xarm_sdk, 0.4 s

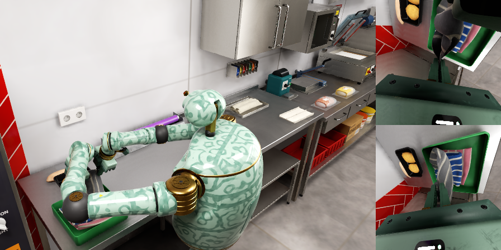R 504 66 248, 45 -3 -89, -82 38 -42, 8. L 554 172 249, 42 -8 -90, -83 37 -42, 4. Base. Camera -272 945 1105, 33 -81 -48, -92 -39 3
right.set_servo_cartesian([503.7, 65.9, 247.9, -154.6, 8.3, -110.6])
right.set_gripper_position(65)
left.set_servo_cartesian([553.6, 171.7, 248.7, -155.0, 5.0, -111.9])
left.set_gripper_position(30)
base.move(0.0, 0.0, 0.0)

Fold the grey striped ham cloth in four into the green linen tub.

right.set_servo_cartesian([488.4, 73.5, 234.6, -156.9, 8.3, -111.3])
right.set_gripper_position(35)
left.set_servo_cartesian([538.8, 178.5, 235.6, -157.6, 5.5, -112.2])
left.set_gripper_position(46)
base.move(-0.1, 0.0, 0.0)
